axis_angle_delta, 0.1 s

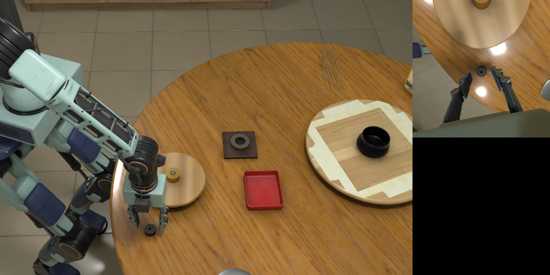R 453 -188 47, 0 -1 -100, 97 23 0, 56. Base. Camera 786 -791 1224, -19 61 -77, 95 32 2

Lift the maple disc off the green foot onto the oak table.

position: 0.1 1.4 4.0; rotation: -0.01 0.00 -1.00 11.3
